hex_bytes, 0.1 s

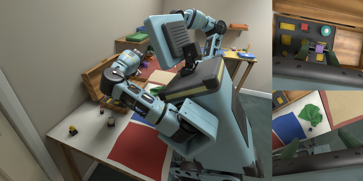R 244 263 921, 0 100 0, 54 0 84, 110. L -65 453 820, -38 91 18, 44 0 90, 43. Base. Camera 1374, 1 55 84, 100 -3 0

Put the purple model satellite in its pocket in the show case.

8008008008008008000007C588287B8148037D1A9E800800800
